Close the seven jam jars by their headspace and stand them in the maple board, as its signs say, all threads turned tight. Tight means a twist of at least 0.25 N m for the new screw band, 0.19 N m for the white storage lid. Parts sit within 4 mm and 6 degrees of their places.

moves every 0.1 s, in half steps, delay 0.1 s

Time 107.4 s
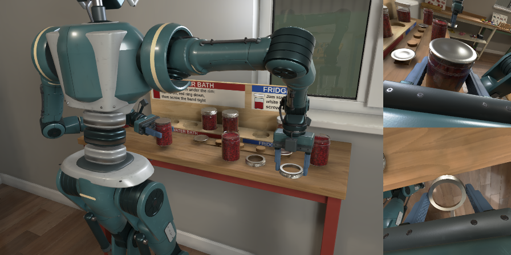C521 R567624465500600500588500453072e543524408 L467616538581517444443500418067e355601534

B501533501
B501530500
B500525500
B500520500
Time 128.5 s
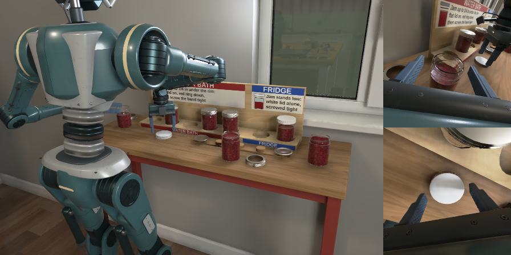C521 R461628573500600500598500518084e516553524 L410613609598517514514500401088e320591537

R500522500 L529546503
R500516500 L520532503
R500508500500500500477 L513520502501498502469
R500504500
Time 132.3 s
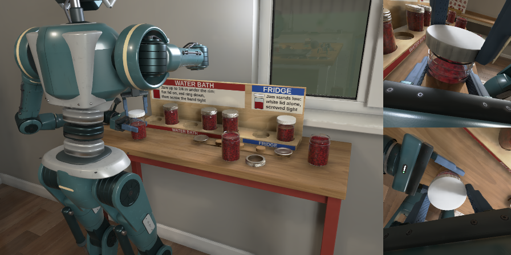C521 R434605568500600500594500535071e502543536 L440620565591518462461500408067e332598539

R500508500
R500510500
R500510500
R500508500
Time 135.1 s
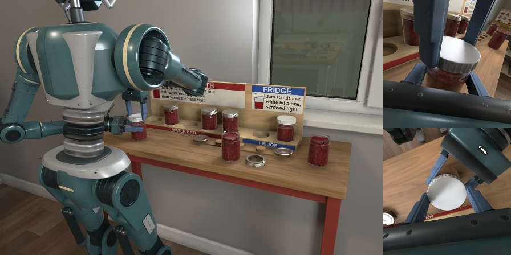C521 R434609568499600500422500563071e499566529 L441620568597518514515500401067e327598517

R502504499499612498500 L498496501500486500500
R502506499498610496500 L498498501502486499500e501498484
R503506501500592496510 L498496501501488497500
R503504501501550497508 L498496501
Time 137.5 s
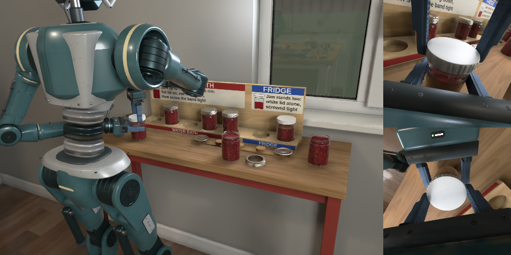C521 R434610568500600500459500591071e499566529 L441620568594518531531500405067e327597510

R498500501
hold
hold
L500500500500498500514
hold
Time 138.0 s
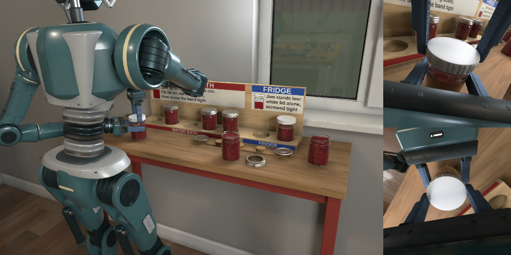C521 R434610568500600500459500591071e498566529 L441620568593518531531500405067e327597510

hold
hold
R502490499
R502476499
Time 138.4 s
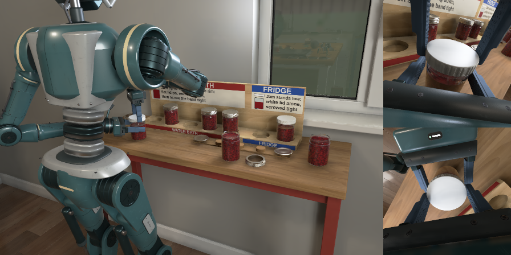C521 R434611568500600500460500592071e498566529 L441620568593518531532500405081e328597510

R509456500500490500500e518458513
R526430498499470503500e539428513
R548416493499450503500e556412504
R564416489499432503500e564422489
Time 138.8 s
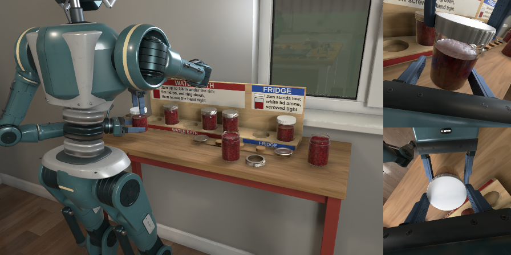C521 R438600568499600500447500585071e503558531 L441620568593518532532500405082e328597510

R576420485498420501500e567424476
R584420483496416497500e560422473
R584430487498416501500e563432460
R594452484498416501500e563448448
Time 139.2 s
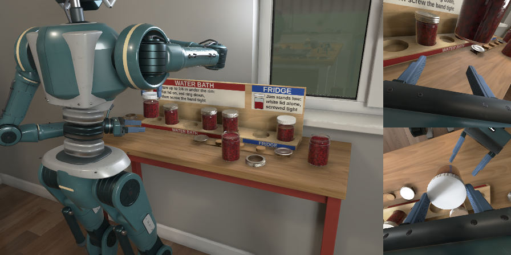C521 R454583565499600498409500541072e517541527 L441620568593518532532500405081e328597510

R602472482498416501500e563466439
R605490481497418499500e557488436
R608496481497418499500e549498435
R608498481497418499500e546498433
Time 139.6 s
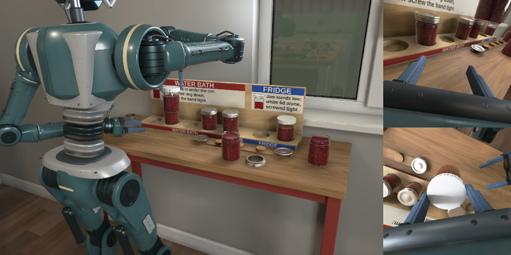C521 R479578561501600496404500473072e533534510 L441620568593518532532500405081e328597510

R608498481497418499500e542498430
R608498481497418499500e535496434
R607498484499418498500e532496431
R607498484499418498500
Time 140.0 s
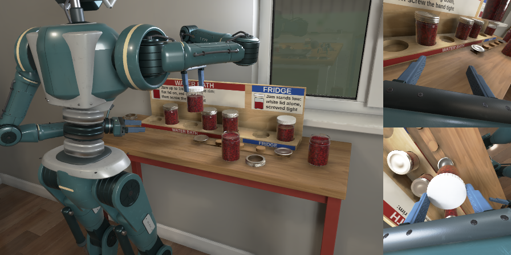C521 R500578557504600496431500427072e539534499 L441620568593518532532500405081e328597510

R606496482499418498500
R606498482498418496500
R607498484498418496500
R607498484499418498500
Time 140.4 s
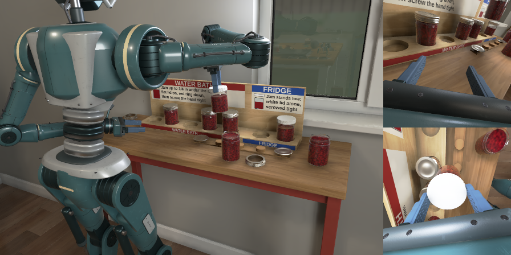C521 R527578554509600499493500400072e545533482 L441620568593518532532500405081e328597510

R605496485501418497500
R604498483501420497500
R599508486501420497500
R590530486501418497500
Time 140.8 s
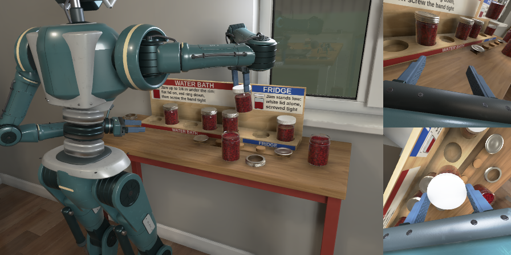C521 R547579551509600505544500410072e546533474 L441620568593518532532500405081e328597510

R578552488503424496500
R556570491502440499500
R536574495502458499500e500514496
R515566499
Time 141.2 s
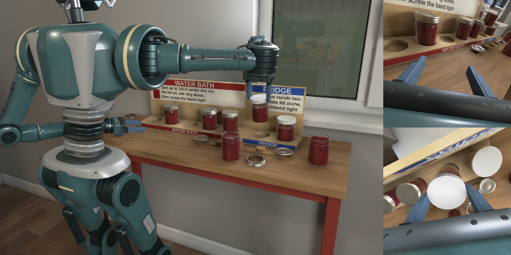C521 R562591549506599510582501443072e546536468 L441620568593518532532500405081e328597510

R502550499499494498500
R497530499
R498514501
R498504501
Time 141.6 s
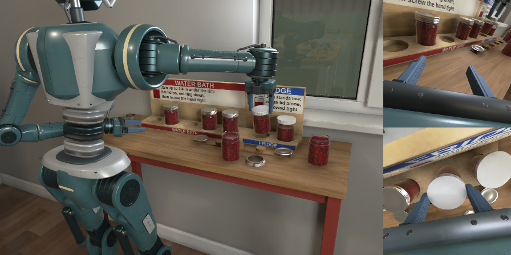C521 R564601549506599510585500448072e546539468 L441620568593518532532500405081e328597510

hold
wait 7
R499500503
R499504503498500501500
R499508503
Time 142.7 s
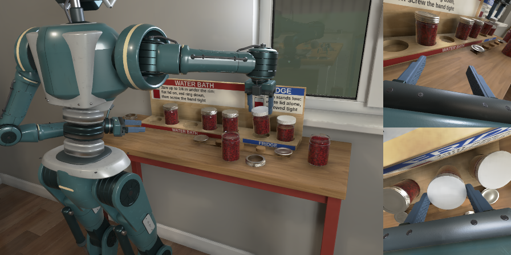C521 R563602549506599510585500448072e546539469 L441620568593518532532500405081e328597510

R498506501
R497504499
R498502496
R497502495
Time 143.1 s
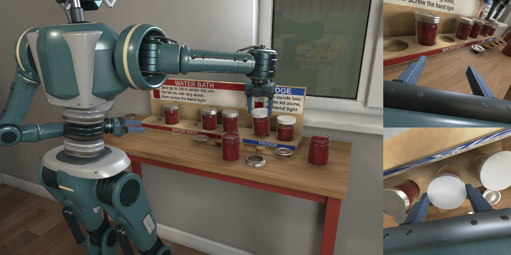C521 R563604549506599509585500448072e546540470 L441620568593518532532500405081e328597510

R497500495500500500500
R499500498496500502500
R501502502494500506500
R501502506492500506500
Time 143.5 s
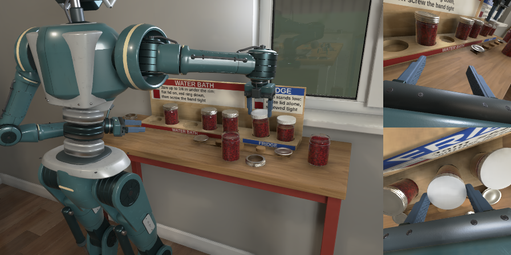C521 R563605548505600508585500447072e546540470 L441620568593518532532500405081e328597510

R504502507493500504500
R504504507495500503500
R503506505495500503500
R503506505495500503500
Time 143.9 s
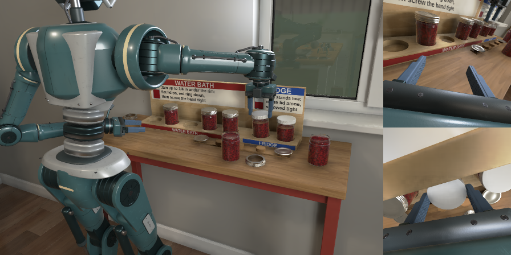C521 R564606550501600503585500447072e545541475 L441620568593518532532500405081e328597510

R502504504495500503500
R502504504
R501506502498500501510
hold
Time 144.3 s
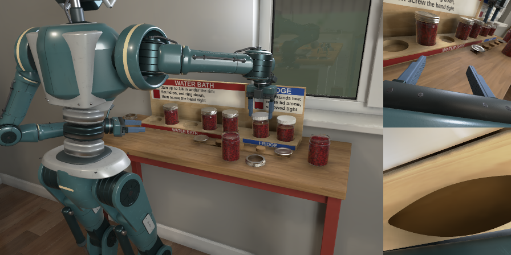C521 R564608551499600499585500447072e545542479 L441620568593518532532500405081e328597510

hold
hold
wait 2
R499490498
R496476493
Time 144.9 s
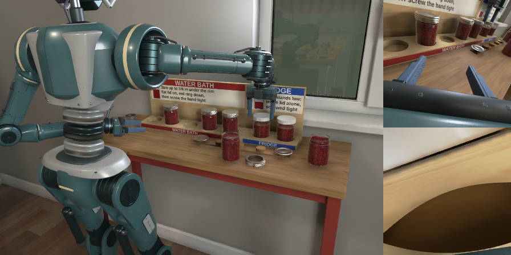C521 R564608551499600499585500447082e545542479 L441620568593518532532500405081e328597510

R490462481
R483456468
R482464466
R485476472
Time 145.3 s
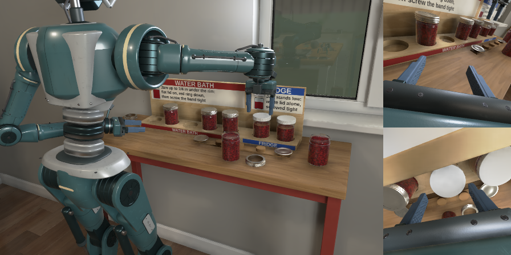C521 R562601547499600499585500447082e546539473 L441620568593518532532500405081e328597510

R490486481
R493492488
hold
R499500498
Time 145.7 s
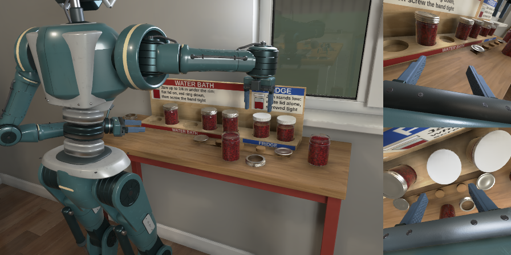C521 R560598542499600499585500447082e546538468 L441620568593518532532500405081e328597510

hold
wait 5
B500498500
B500493500
R502502499 B500485500
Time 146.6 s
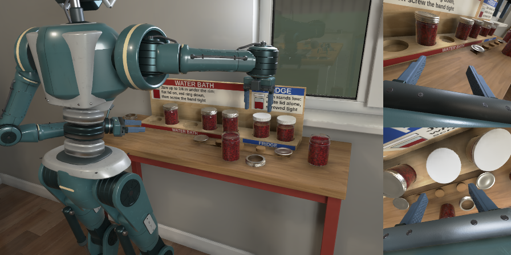C521 R560598542499600499585500447082e546538468 L441620568593518532532500405081e328597510

B500477500
B500471500
B500469500
B500469500
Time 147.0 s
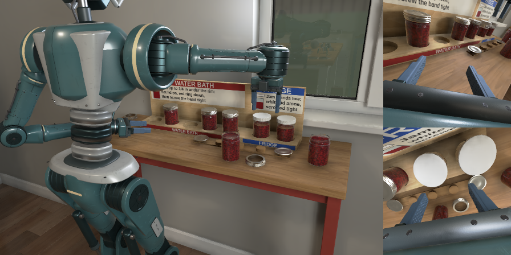C521 R568598538499600499585500447082e554538464 L449620564593518532532500405081e336597506

B500471500
B500475500
B500481500
B500489500
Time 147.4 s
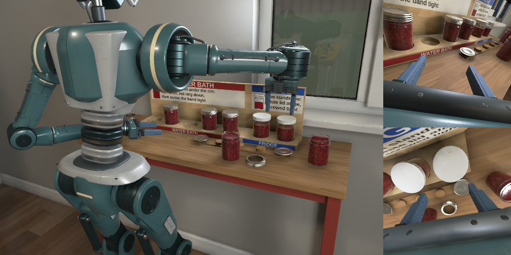C521 R580598531499600499585500447082e567538457 L461620557593518532532500405081e349597499

hold
hold
hold
hold
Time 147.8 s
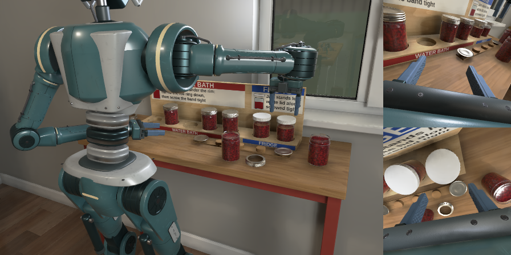C521 R581598530499600499585500447082e568538456 L463620557593518532532500405081e349597498

hold
R498512492 L510500493500506500500
R497526481500498500495 L524498485500512500500
R495550464502496499500 L548496470500522500500
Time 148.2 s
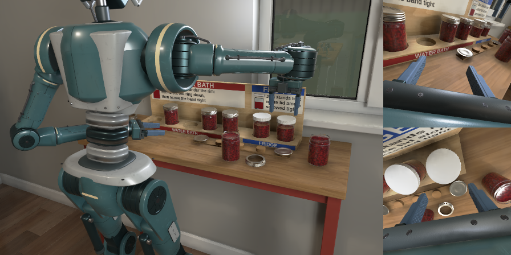C521 R581599530499600499585500447082e568538456 L463620556594518530531500405081e350597499

R493568449502494499500 L568496457500534500507
R491580441501494497500 L578496447500540500500
R490578442502494499500 L585494443500544500500
R491562453502496499500 L587494442500546500500
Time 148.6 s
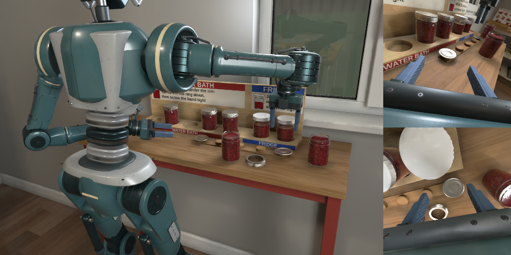C521 R579615518500600499587500451077e567541444 L479619546598517504504500400088e360603510

R496544466500498500500 L585494442500546500500
R496528480500498500500 L585494442500546500500
R499516489 L583494443498544501500
R500508496 L577494445498542501500
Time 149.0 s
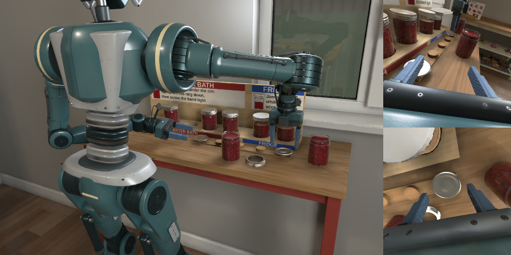C521 R578623512500600500588500453077e566542441 L496617534595517474474500404088e373607520

L571494451501538502500
L555496462500530500500
L536498474500520500500
L522498486500512500500
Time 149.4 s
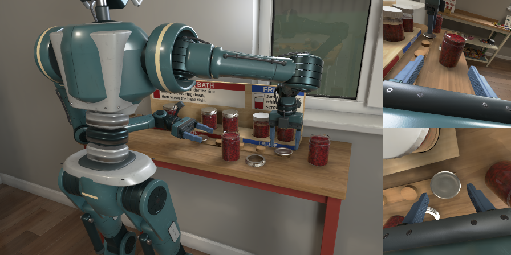C521 R578624511500600500588500453077e566542441 L511616523584517448448500415088e392606529

L513498491500508500500
hold
L502500499
hold
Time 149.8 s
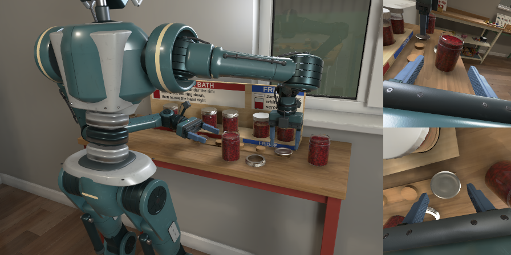C521 R578624511500600500588500453077e566542441 L514616521580517443442500419088e398606531

hold
Le497498511
Le493492529
L500498500e489486544
Le490482549
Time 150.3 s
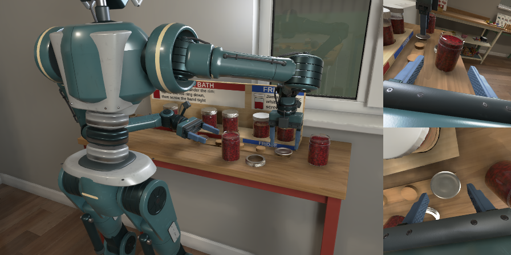C521 R578624511500600500588500453077e566542441 L514616521580517443442500419088e397605533

L505500497e497484538
R501504502 L516504487e512492514
R500508504 L529508473
R501514506 L545510460
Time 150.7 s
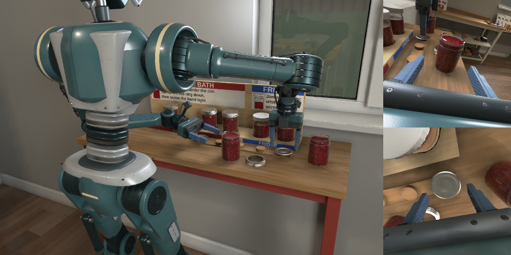C521 R578624512500600500588500453077e566542441 L516616520580518443442500419088e397602541

R500518504 L555514455
R499522503 L558514456
R499520503 L554512460
R498514501 L545510469
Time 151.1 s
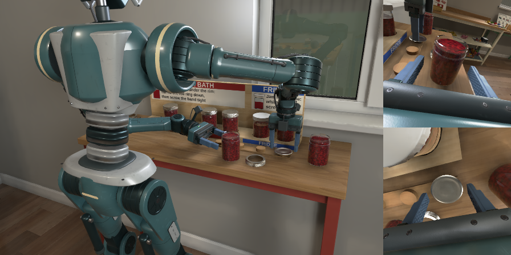C521 R578628513500600500588500453077e567543443 L527619511580517443442500419088e407602535

R500508500 L532508479
L520504487
R500500500500500500486 L510502493500500500469
hold
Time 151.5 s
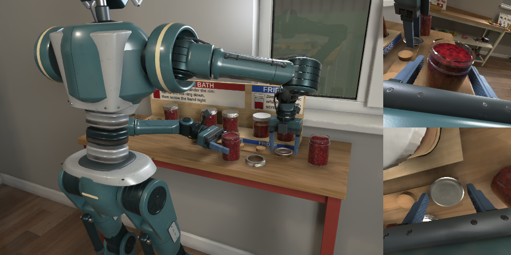C521 R578630513500600500588500453077e566544444 L534620505580517443442500419088e415601531

L500500500
hold
hold
hold
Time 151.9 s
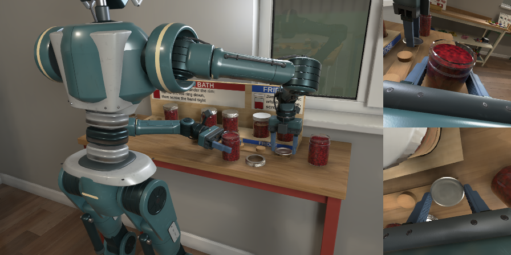C521 R578630513500600500588500453065e566544444 L535620505580517443442500419067e416601531

R498494501500498500496 L496500505
R495482503 L484496513
R483464507500494500500 L466492525
R462442513500484500500 L444484539
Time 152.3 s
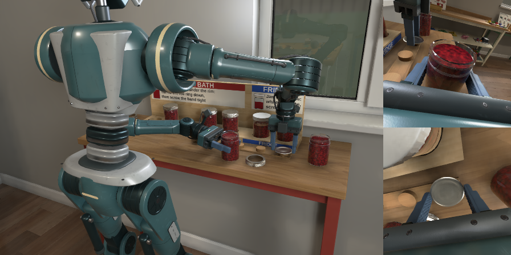C521 R578629513500600500589500454065e567544443 L533621506580518443442500419067e414601532

R442426519500474500500 L430474548
R429418524500468500500 L427464550e425498542
R422420528498466501500 L427462550e426494539
R418422530498466501500 L423472552500498500500e425492529
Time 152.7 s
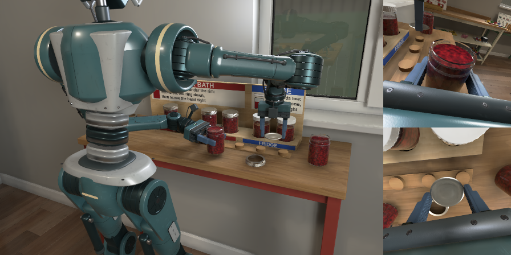C521 R566614517500600501595500470065e567540442 L519616516580518443442500418067e400602539

R412434531500464500500 L422486553e424492520
R402456534501464502500e504494550 L422492553e428490513
R394480536499464503500 L422498553499500498500e430488510
R391494537498466501500 L422502553
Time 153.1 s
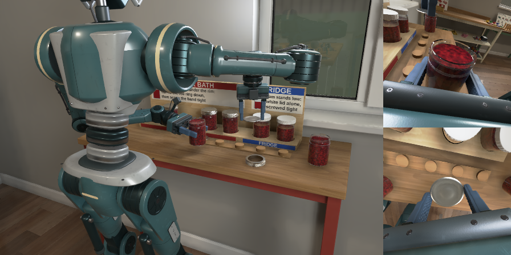C521 R544599524500600500600500500065e568539454 L500613529581518444443500418067e380600545

R387500539500466500500 L429510549499498498500
R387500539501466502500 L445518538
R389500538501466502500 L461524525
R389500538500466500500 L479518516
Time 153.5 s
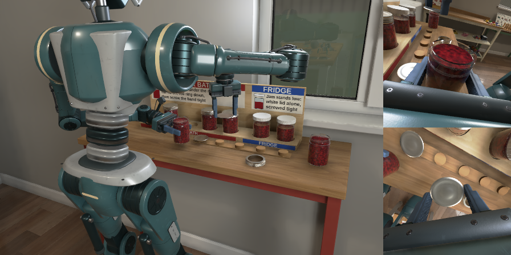C521 R523599532500600500597500522065e566542469 L487616538582518445444500417067e371598544

R388500541500466500500 L489510508
R388500541501464502500e452506602
R391502537501466502500
R394504536501468502500
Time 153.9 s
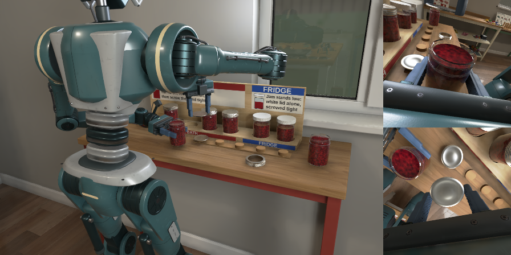C521 R498599540500600500588500547065e557544492 L484619540581518445444500417067e369598543

R409508533501470502500
R433514524501476502500
R457520514500484500500
R477516508500492500500
